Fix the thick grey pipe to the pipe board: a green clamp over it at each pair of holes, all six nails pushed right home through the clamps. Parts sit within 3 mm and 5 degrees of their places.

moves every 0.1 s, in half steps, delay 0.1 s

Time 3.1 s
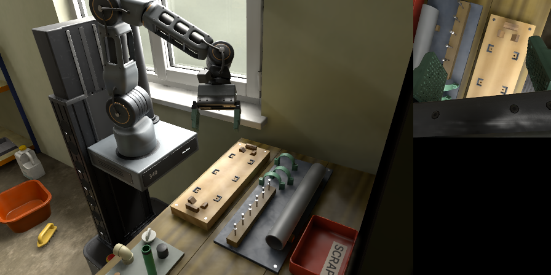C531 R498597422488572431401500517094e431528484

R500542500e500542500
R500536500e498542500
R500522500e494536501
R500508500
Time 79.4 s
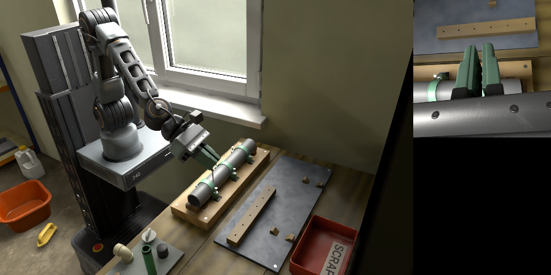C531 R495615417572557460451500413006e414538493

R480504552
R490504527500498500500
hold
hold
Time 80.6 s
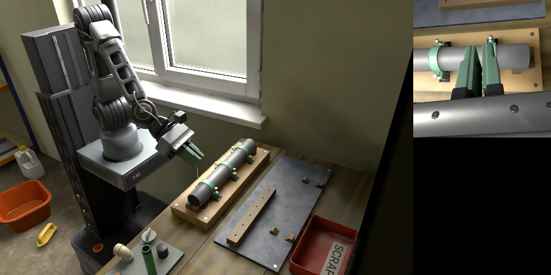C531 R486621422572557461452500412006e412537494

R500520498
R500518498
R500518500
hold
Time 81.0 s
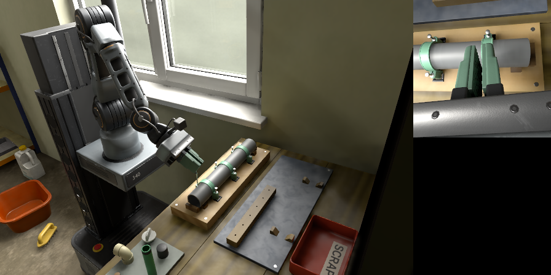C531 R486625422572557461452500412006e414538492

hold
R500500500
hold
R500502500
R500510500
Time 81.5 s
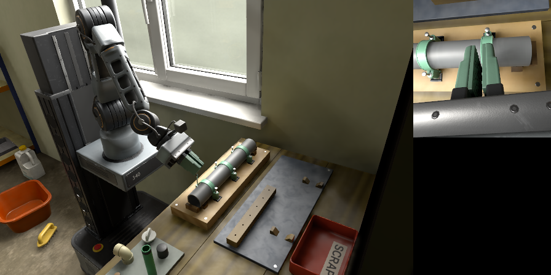C531 R486626422572557461452500412006e414538491

R500520500
R500530500
R500536500
R500532500
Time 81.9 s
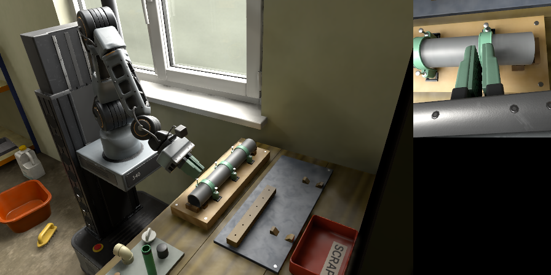C531 R486632422572557461452500412006e417539487

R500524498
R500514500
R502512500
hold
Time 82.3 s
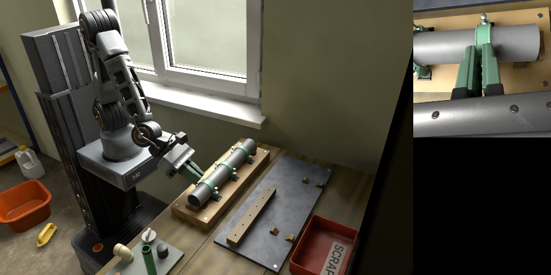C531 R485635423572557461452500412006e419539485

hold
R503508497502502501510
R503506497502502501511
hold
hold
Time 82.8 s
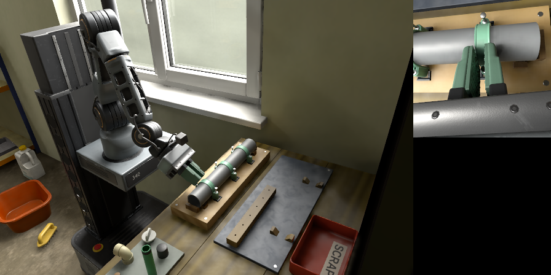C531 R486636422572558461452500412017e419540485

R500498500
R500496500
R500484500
R500468500500498500510
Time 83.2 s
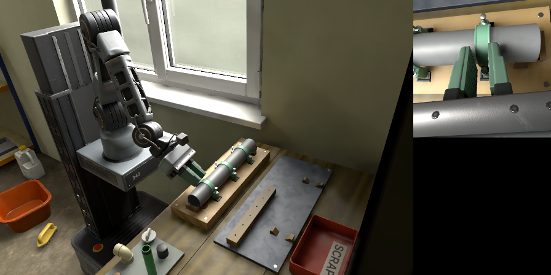C531 R486634422572558461452500412017e418539485

R497446503
R493432504500500500523
R485428508
R482434511500500500518
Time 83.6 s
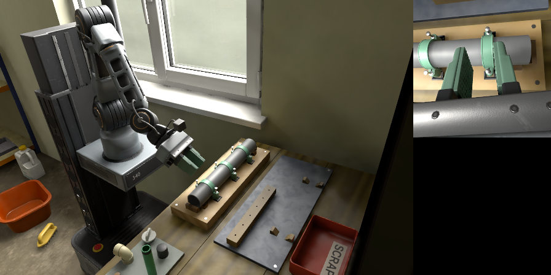C531 R484621423572558461452500412036e411537495

R482450511
R487468507
R495486503
R498494500
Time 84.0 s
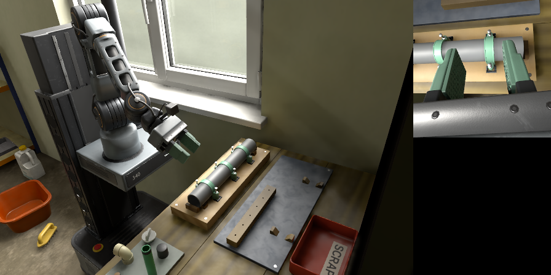C531 R481614425572557461452500412045e406537503

hold
hold
hold
hold
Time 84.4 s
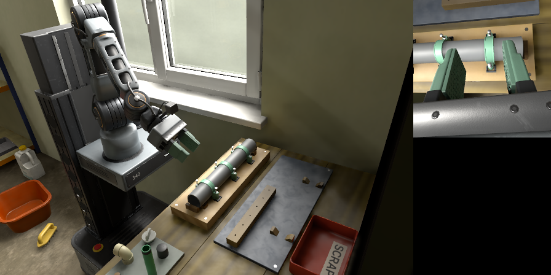C531 R481613425572557461452500412045e406537503

hold
hold
hold
hold
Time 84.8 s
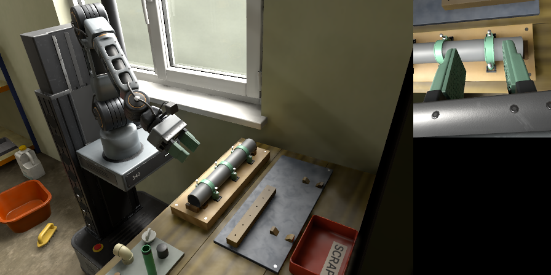C531 R481613425572557461452500412045e406537503

hold
hold
hold
hold
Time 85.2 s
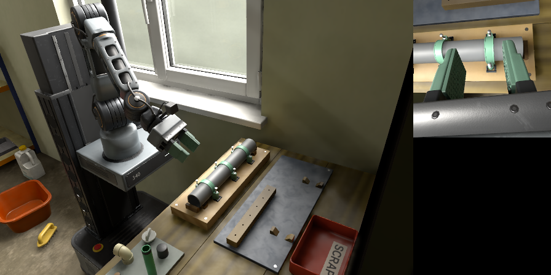C531 R481613425572557461452500412045e406537503

done
